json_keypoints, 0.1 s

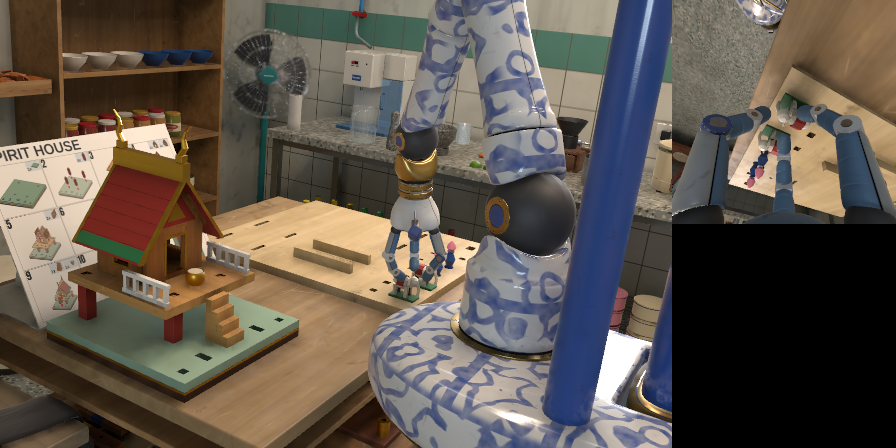R 326 -250 77, -3 -15 -99, 100 -5 -3, 36, tips 0 -26 147, 23 13 147, -22 13 147. Base. Camera -202 898 555, 50 -81 -30, -84 -54 8
{"arm": {"points": [329.9, -232.6, 195.9, 298.1, -248.7, 78.0, 353.7, -251.4, 76.5], "thumb": [0.0, -25.7, 146.7], "index": [22.6, 12.9, 146.9], "middle": [-22.3, 12.7, 146.8]}, "base": [0.0, 0.0, 0.000]}

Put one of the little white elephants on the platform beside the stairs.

{"arm": {"points": [330.2, -233.0, 193.8, 298.7, -249.2, 75.8, 353.9, -251.9, 74.4], "thumb": [0.0, -26.2, 147.2], "index": [22.7, 12.8, 146.9], "middle": [-22.9, 12.6, 147.0]}, "base": [0.0, -0.1, 0.000]}
